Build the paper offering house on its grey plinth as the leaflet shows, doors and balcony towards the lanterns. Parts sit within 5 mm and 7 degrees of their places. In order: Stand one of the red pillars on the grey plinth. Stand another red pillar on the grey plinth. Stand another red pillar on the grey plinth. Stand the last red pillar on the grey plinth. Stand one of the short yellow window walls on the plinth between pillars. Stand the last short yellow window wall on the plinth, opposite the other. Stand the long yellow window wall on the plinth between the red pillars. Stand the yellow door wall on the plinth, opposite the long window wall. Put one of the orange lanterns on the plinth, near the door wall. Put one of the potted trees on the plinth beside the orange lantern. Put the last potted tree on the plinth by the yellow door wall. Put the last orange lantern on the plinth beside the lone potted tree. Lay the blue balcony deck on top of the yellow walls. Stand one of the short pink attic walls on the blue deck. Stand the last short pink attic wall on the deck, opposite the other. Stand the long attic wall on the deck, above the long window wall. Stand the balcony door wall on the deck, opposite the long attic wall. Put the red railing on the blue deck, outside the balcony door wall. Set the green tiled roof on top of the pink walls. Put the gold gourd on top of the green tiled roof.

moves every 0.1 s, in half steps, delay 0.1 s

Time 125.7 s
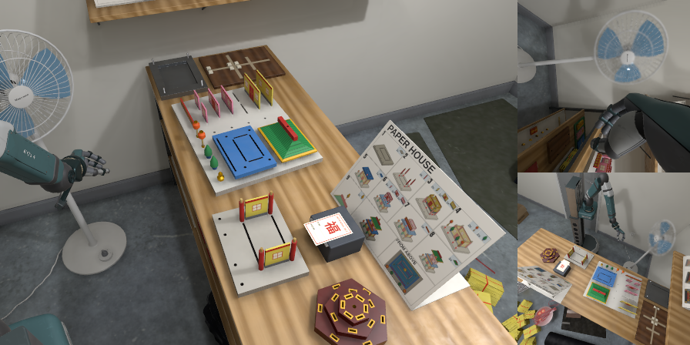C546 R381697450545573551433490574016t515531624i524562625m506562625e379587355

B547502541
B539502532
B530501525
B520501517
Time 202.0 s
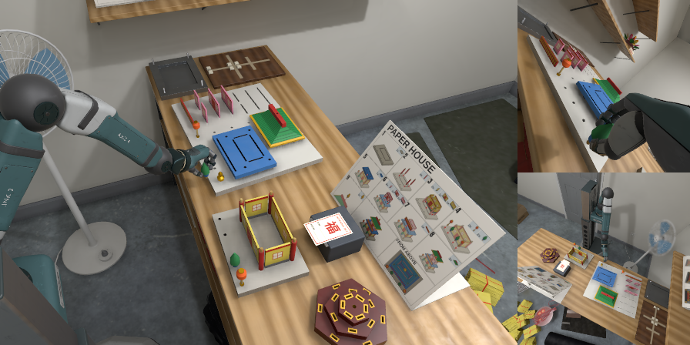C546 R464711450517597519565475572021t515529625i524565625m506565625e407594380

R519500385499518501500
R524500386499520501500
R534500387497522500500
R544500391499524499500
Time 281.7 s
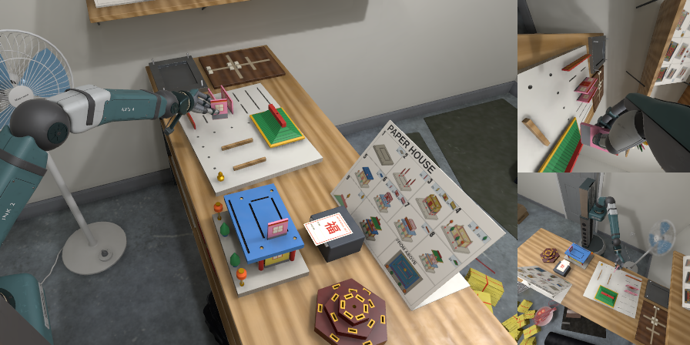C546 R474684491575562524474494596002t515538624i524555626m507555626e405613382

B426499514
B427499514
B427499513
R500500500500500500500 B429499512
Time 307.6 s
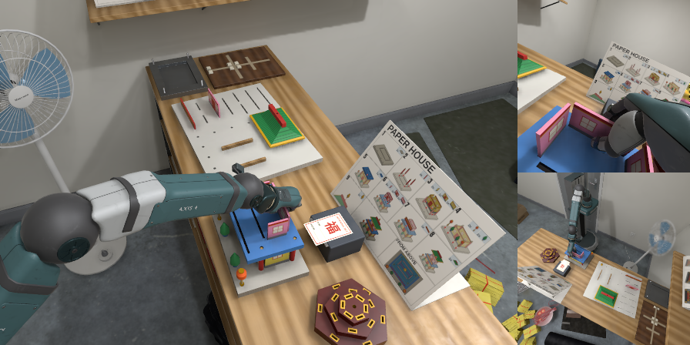C546 R520694402491595530596500527016t515532625i524562625m507562625e434609326

R500480500
R501458499
R501434499
R507422496500502500500
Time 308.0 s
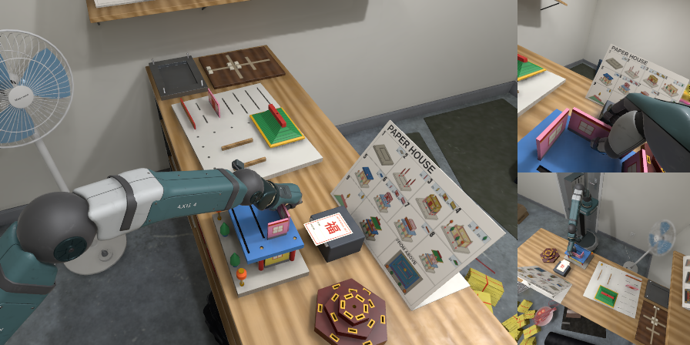C546 R520688402492595530596500527016t515531625i524563625m507563625e432606325

R537438480499504499500
R572462462497506497500
R593484452494506497500
R596492449494506497500
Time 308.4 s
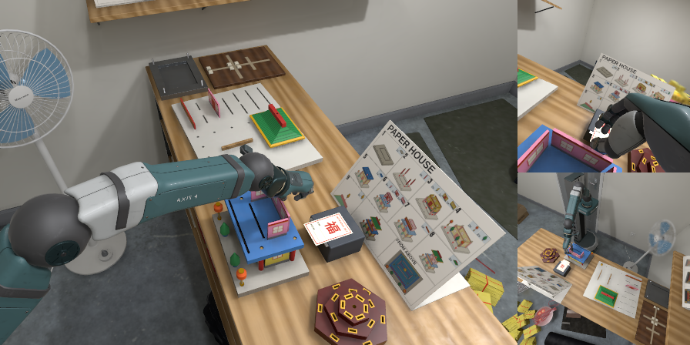C546 R530677397494595529597499523016t515531625i524563625m507563625e437609322

R593496449496506496500
R589498451496506496500
R574500461496504496500
R554502472497502497500
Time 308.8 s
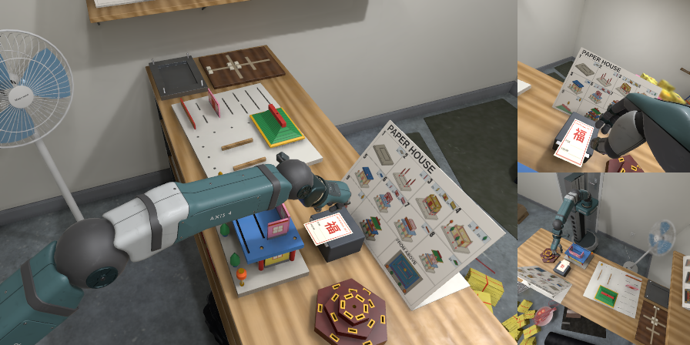C546 R550676387497597525598498519016t515531625i524563625m507563625e448623321

R527500485
hold
R501498499
hold
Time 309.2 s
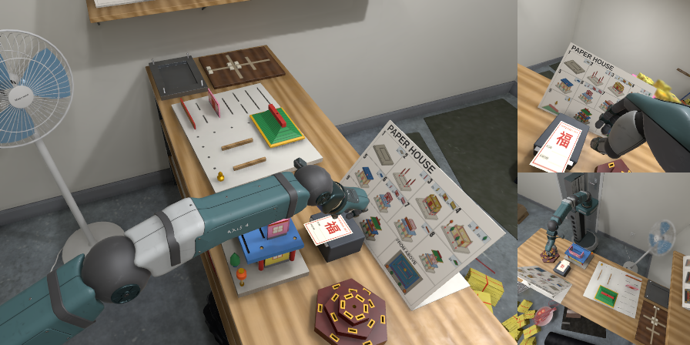C546 R555676384498597524598498519016t515531625i524563625m507563625e450628321

R500500500500500500500
hold
B504500501
B510500503
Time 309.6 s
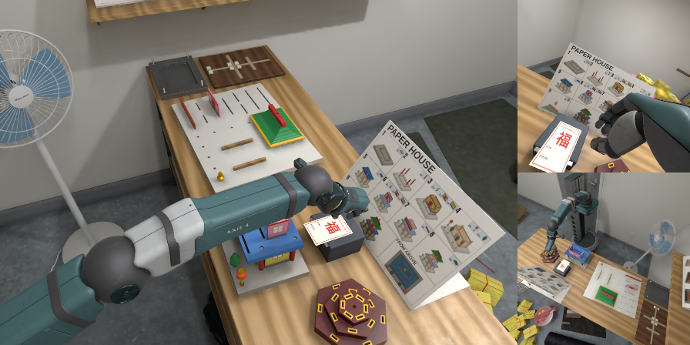C546 R555676384498597524598497519016t515531625i524563625m507563625e450628321

B518500504
B525500505
B533500507
B539500509
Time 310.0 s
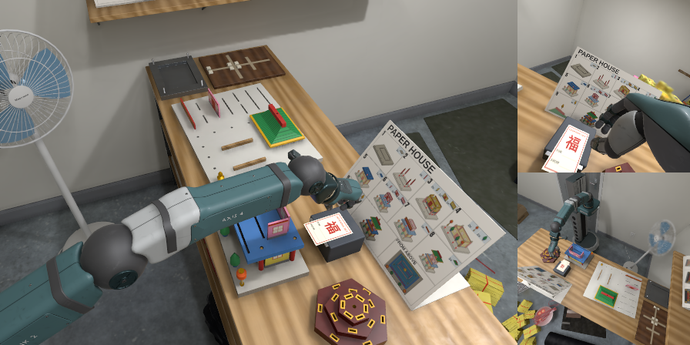C546 R551676394498597524598497520016t515531625i524563625m507563625e446628332

B546500510
B552501511
B557501512
B561501512
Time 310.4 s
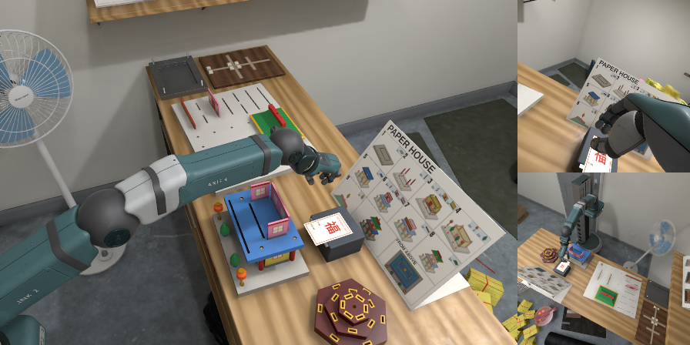C546 R540676419497597524597497523016t515531625i524563625m507563625e437628355

B565501512
B568501513
B570501514
B572501515
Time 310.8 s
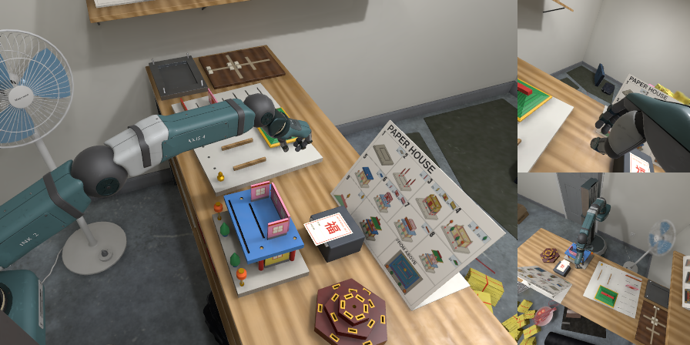C546 R525676452496597524596497527016t515531625i524563625m507563625e424628384

B573501515
B573501515
B572501515
B571501514
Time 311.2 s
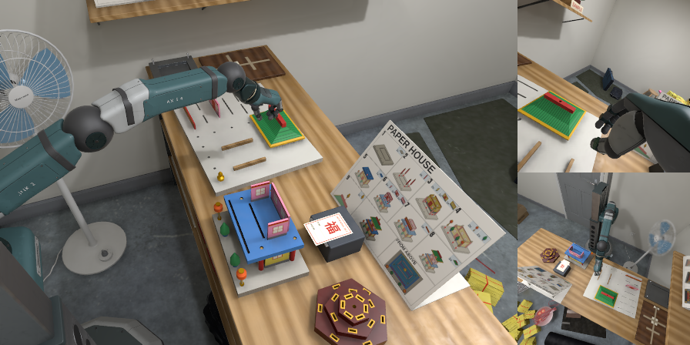C546 R507676488495597524595497531016t515531625i524563625m507563625e409628415

B568501513
B565501513
B561501512
B556501511
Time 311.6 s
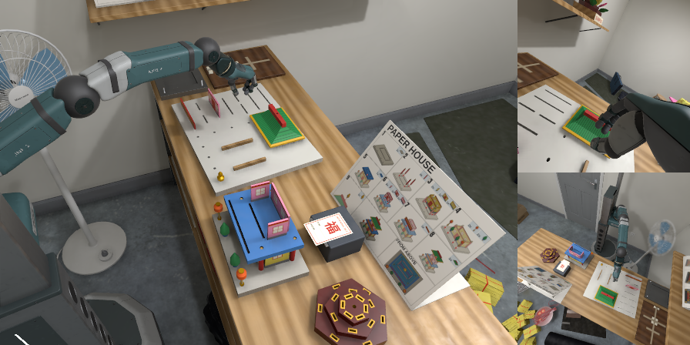C546 R489676520494597524594497535016t515531625i524563625m507563625e394628443

B551500510
B545500509
B539500509
B532500508
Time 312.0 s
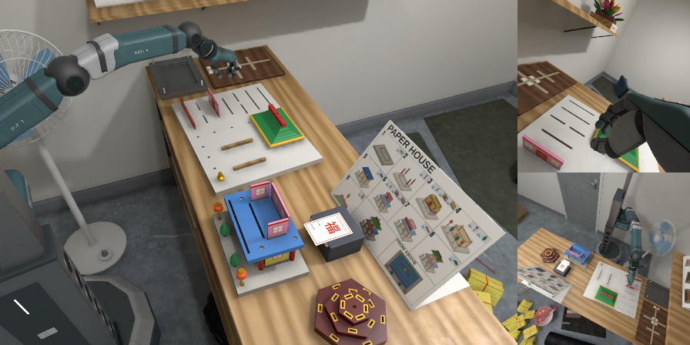C546 R475676543493597523593497538016t515531625i524563625m507563625e383628462

B525500505
B518500504
B510500503
hold
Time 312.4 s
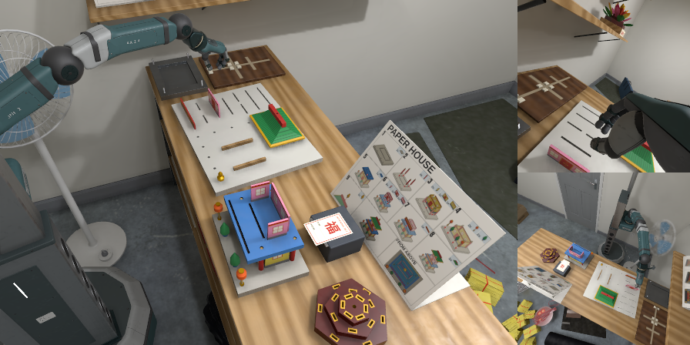C546 R468676554493597523592497539016t515531625i524563625m507563625e379628470

hold
R499516499
R494538503
R493564504
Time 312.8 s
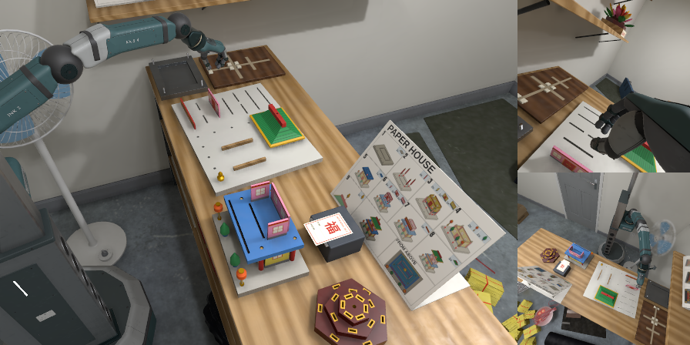C546 R467679554493597523592497539016t515531625i524563625m507563625e378627470

R493582504
R492594506500498500500
R492598506
R493596501
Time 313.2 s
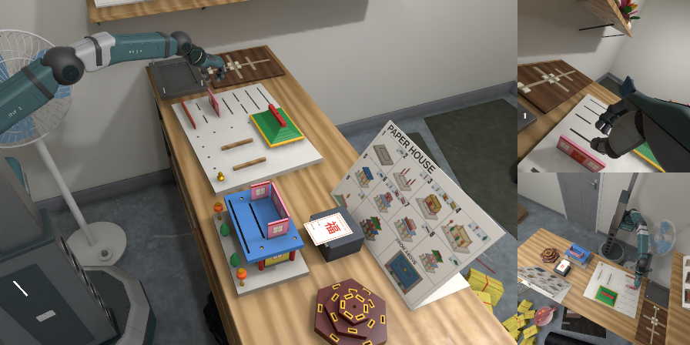C546 R465696555492597523592498540016t515531625i524563625m507563625e379632471

R496588501
R496578499
R496566499
R499548499
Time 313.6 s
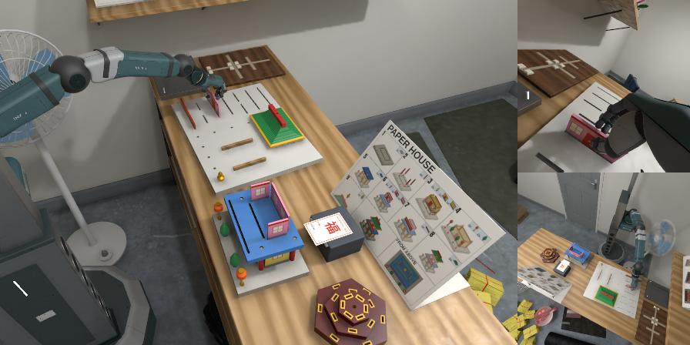C546 R464715555492597523592498540016t515531625i524563625m507563625e380639473

R500532500
R500516500
hold
R500500500
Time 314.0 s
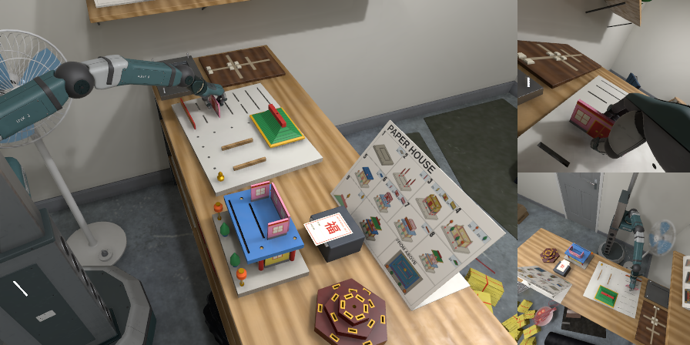C546 R464721555492597523592498540016t515531625i524563625m507563625e381641473

Rt500506500i500495500m500495500
hold
Rt500506500i500494500m500495500
Rt500505500i500494500m500495500
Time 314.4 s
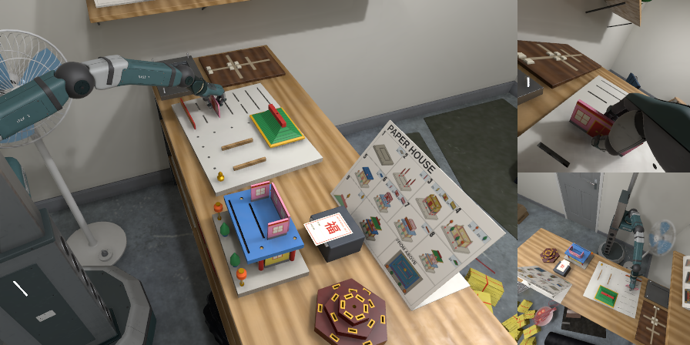C546 R464721555492597523592497540006t515537625i524558626m507558625e381642473

Rt500505500i500494500m500495500
Rt500505500i500499500m499500500
Rt500502499i499497499m499499499
hold
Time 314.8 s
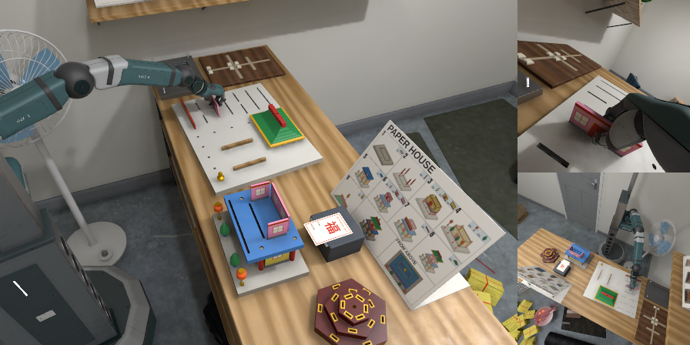C546 R464721555492597523592497540002t515539625i524556626m506557626e381641473

Rm500497499
hold
R499500499
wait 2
R500498500
R501494501
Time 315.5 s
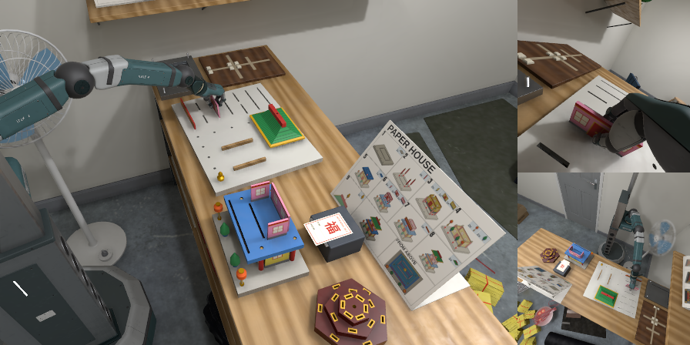C546 R465721555492597523592497540002t515538625i524556626m507556626e381642473

R503480500
R500462500
R500442500
R499424499
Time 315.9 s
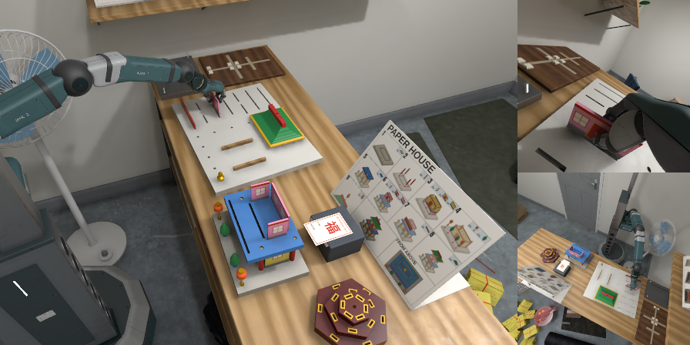C546 R465713555492597523592497540002t515538625i524555626m506555626e380638473

R499406499
R497400500
R497416500
R497440500
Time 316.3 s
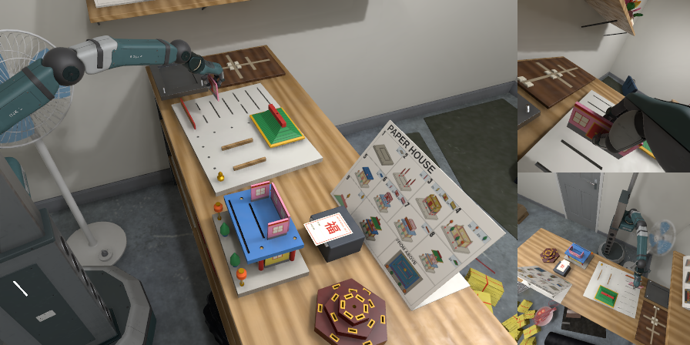C546 R464694555493597524592497540002t515538625i524555626m506555626e378628471

R500470500
R500490500
hold
hold
hold
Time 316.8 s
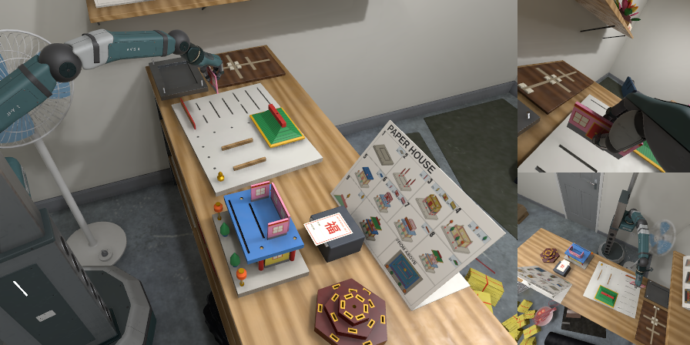C546 R464690555492597523592497540002t515538625i524555626m506555626e378627470

B497500499
B489500497
B480500495
B472500494
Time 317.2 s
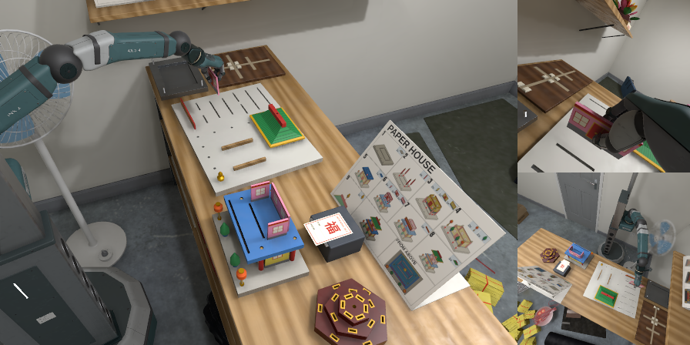C546 R467690551493597523592498540002t515538625i524555626m506555626e380627466

B465500492
B458500490
B451501488
B445501486
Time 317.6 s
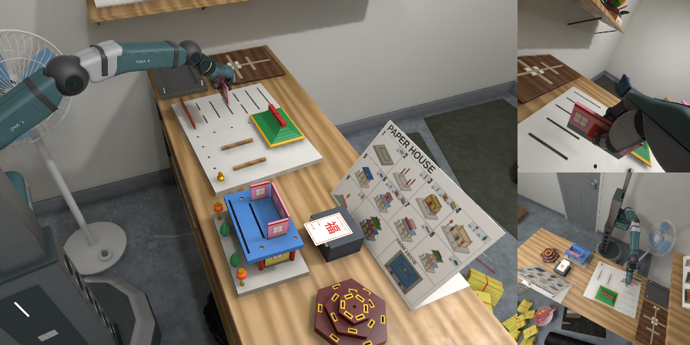C546 R480690531493597523593497537002t515538625i524555626m506555626e390627449

B440501486
B436501486
B433501485
B430501484
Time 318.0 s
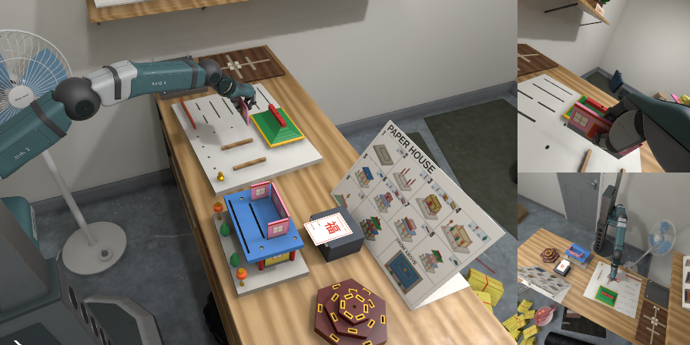C546 R498690500494597524594498533002t515538625i524555626m506555626e405627423

B428501484
B428501483
B429501483
B430501484
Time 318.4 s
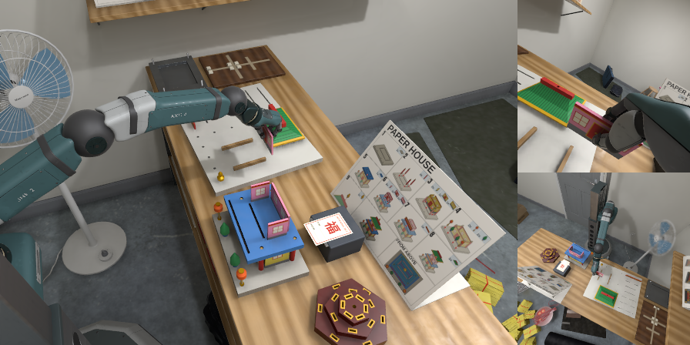C546 R517690464495597524596498528002t515538625i524555626m506555626e420627391

B432501485
B435501485
B440501486
B445501487
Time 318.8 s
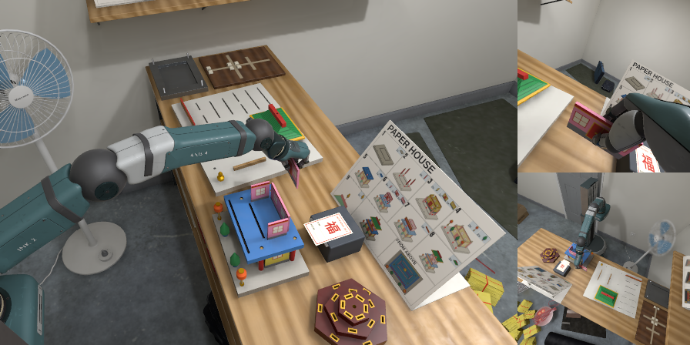C546 R533690431497597524597498524002t515538625i524555626m506555626e433627363

B450501489
B456501491
B464500493
B472500494
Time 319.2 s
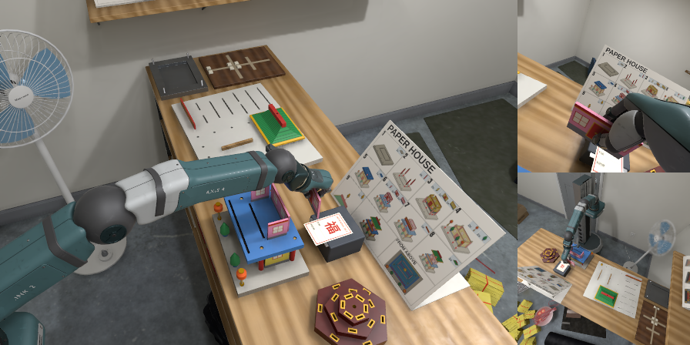C546 R543690407497597525598498521002t515538625i524555626m506555626e440627342

B479500495
B487500496
hold
hold
